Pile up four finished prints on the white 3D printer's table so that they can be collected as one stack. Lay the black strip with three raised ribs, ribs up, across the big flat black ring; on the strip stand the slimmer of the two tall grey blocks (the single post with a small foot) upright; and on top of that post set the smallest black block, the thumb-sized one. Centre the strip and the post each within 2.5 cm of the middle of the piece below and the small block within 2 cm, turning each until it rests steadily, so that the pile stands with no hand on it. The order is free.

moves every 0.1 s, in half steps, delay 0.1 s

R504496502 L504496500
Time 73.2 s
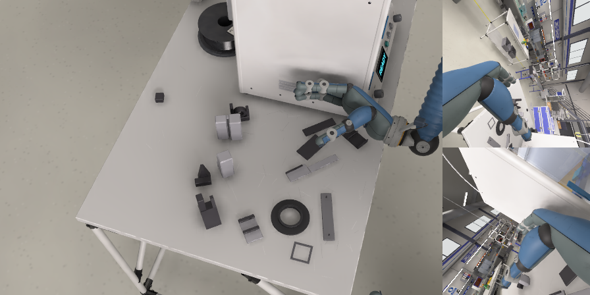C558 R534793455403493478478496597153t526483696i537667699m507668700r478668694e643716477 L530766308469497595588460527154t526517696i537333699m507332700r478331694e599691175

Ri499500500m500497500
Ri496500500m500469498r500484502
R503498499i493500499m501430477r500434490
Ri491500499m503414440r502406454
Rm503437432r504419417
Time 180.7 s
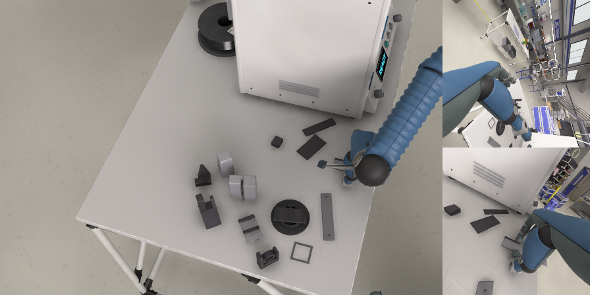C558 R564846439491599506536498593013t530546676i532602678m511569612r482565599e633740469 L530766308469497595588460527154t526517696i537333698m507332700r478331694e599691175

R504494502m500500495r500501496e487486488
R504488502e486478488
R502482501m500500495r500501496e489470491
R502476501e489470491
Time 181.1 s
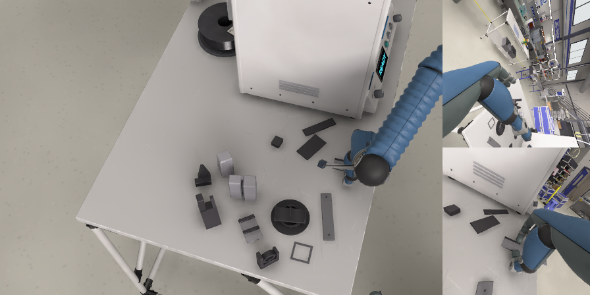C558 R565846439491599506537497593013t529546676i532601678m511569607r482566595e633738468 L530766308469497595588460527154t526517696i537333699m507332700r478331694e599691175

R502476501t501505499i500495499m500501496r500502497e487472488
R496482500500496500500e484472485
R487490499500490500500i501496499m500502498r500502498e486476486
R477494499500482500500e486482486
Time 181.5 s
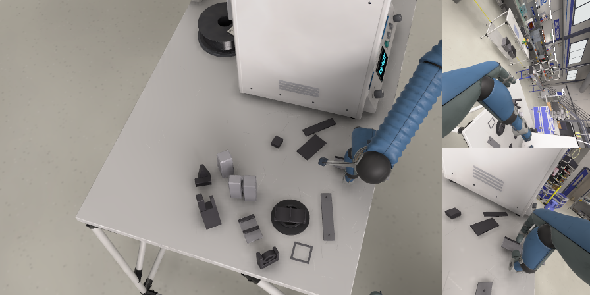C558 R564842439491599506536498593013t529546676i532600678m511570602r481568591e632732467 L530766308469497595588460527154t526517696i537333699m507332700r478331694e599691175

R465492501501474498500
R452490500500466500500
R446490500500460500500
R441490497499458502500
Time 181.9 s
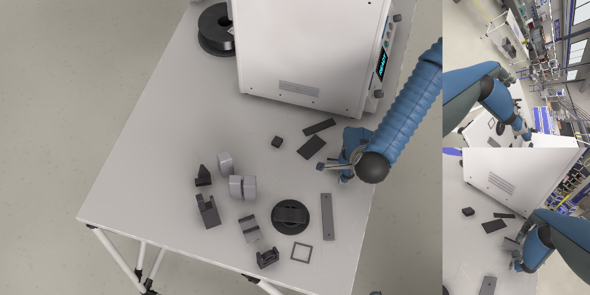C558 R556842439491600504518497598014t529546676i532600678m511572601r481569590e630727466 L530766308469497595587460527154t526517696i537333698m507332700r478331694e599691175

R438492499501458503500
R439494497500458504500
R441498497500456504500
R441498497498456504500e503502503
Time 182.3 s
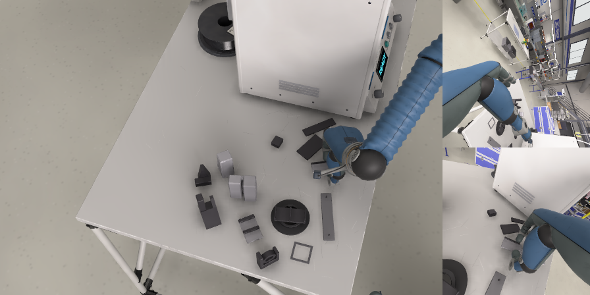C558 R545841438491600502491497600014t529546676i532600678m511572601r481569590e629724465 L530766308469497595587460527154t526517696i537333698m507332700r478331694e599691175

R440500499498458504500t502506498e503504503
R446500500498462504500e501510503
R454500501500466504500
R466500499500476504500
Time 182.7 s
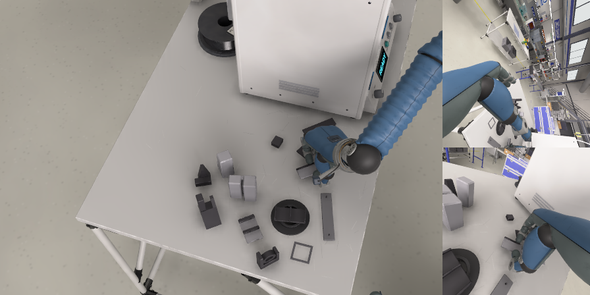C558 R534842438491600499466498594014t529546676i532600678m511572601r481569590e630724466 L530766308469497595588460527154t526517696i537333698m507332700r478331694e599691175

R478500500498484504500
R490498498498492504500
R499496502
hold
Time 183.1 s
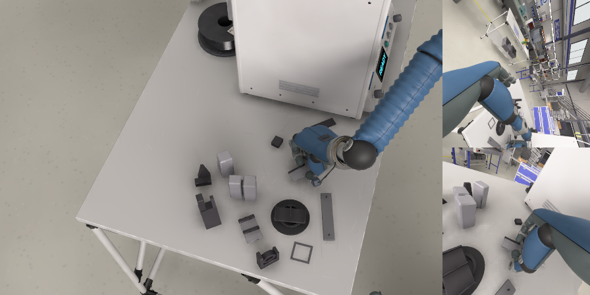C558 R529842437491600498456498590014t530546676i532600678m511572601r481569590e631724466 L530766308469497595588460527154t526517696i537333698m507332700r478331694e599691175

hold
R504498502499500502500
hold
R502506501
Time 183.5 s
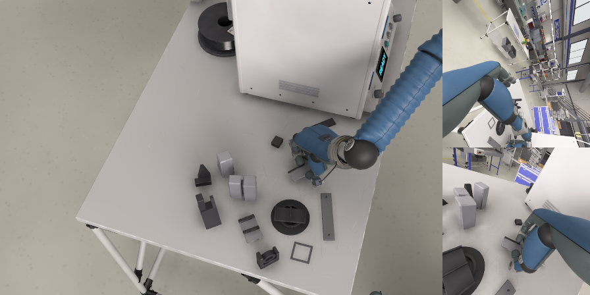C558 R529842437490599498456497590014t530546676i532600678m511572601r481569590e631724467 L530766308469497595588460527154t526517696i537333698m507332700r478331694e599691175

R502514501
R504518502
R504514502
R504508502
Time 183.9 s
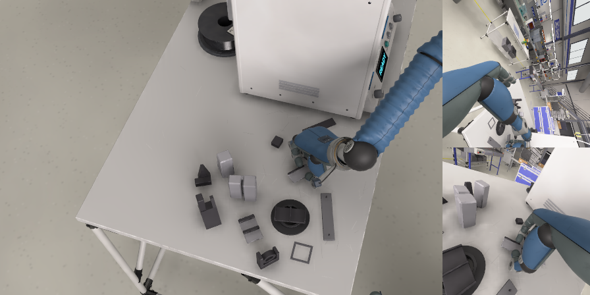C558 R529845437490599498456497590014t530546676i532600678m511572601r481569590e630726466 L530766308469497595587460527154t526517696i537333698m507332700r478331694e599691175

R504506500
hold
hold
hold
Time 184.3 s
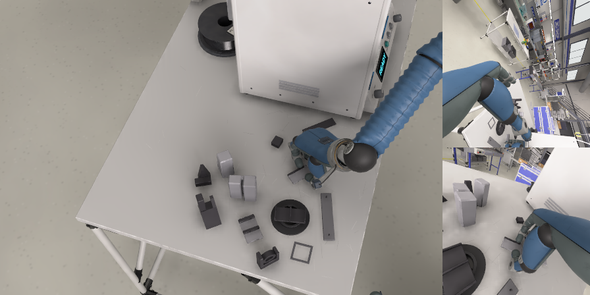C558 R529846437489599498456497590014t530546676i532601678m511572601r481569590e630726466 L530766308469497595588460527154t526517696i537333698m507332700r478331694e599691175

R504500502t501504498i500497499
R504498502t500501500i500499500
Rt500499500i500501500
R504496502t500498500i500502500
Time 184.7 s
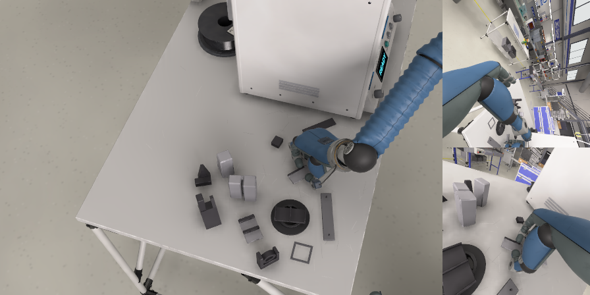C558 R529846437489599498456498590014t530546676i532601678m511572601r481569590e630726466 L530766308469497595588460527154t526517696i537333698m507332700r478331694e599691175

R504494502t500496500i500503500
R502490501t500495501i499504500
R502484501t500493500i499509500m500498508r500497507
R503474499m500499509r500498508
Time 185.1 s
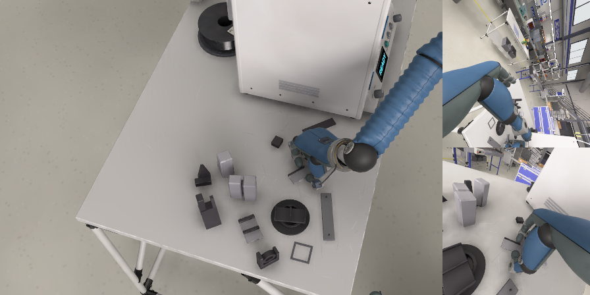C558 R529845437489599498456497590021t530542676i531605679m511572601r481569590e630725466 L530766308469497595588460527154t526517696i537333699m507332700r478331694e599691175

R505454498m500500509r500498508
R505434493t500499500m500500510r500499509e504472502
R509422484m500500509r500499508e501470498
R512426475r500499506
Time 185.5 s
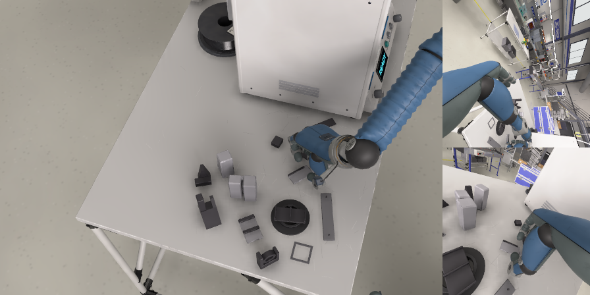C558 R529839437489599498456497590028t529537676i531612679m511570612r482566600e631722467 L530766308469497595588460527154t526517696i537333698m507332700r478331694e599691175

R511448479m500500503r500499503
R505474489
R503494499r500500501
hold
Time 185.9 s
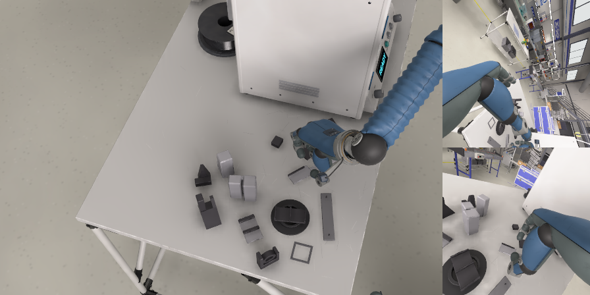C558 R531829433489599498457497590027t530538676i531612679m511570619r482564606e632716467 L530766307469497595588460527154t526517696i537333698m507332700r478331694e599691175

hold
Ri499500500
Rt500497505i498506507
Rt499482517i496523518
